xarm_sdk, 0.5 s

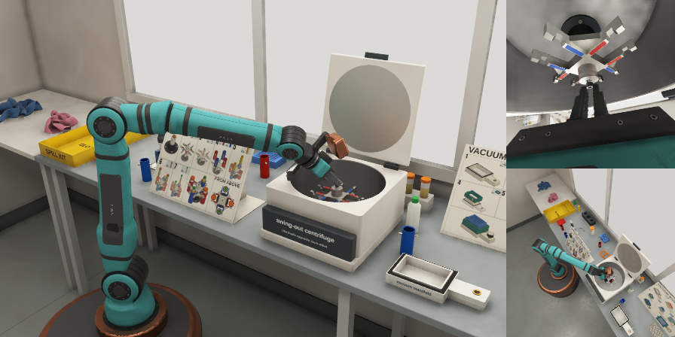R 603 -491 995, 63 -29 -72, 41 91 0, 11. Base. Camera -587 -1414 1773, 60 67 -44, 73 -68 -3
arm.set_servo_cartesian([602.6, -491.1, 995.1, 179.9, 44.0, 155.4])
arm.set_gripper_position(82)
base.move(0.0, 0.0, 0.0)

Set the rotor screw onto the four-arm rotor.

arm.set_servo_cartesian([603.2, -490.6, 995.5, 179.9, 44.0, 155.4])
arm.set_gripper_position(213)
base.move(0.1, -0.1, 0.0)
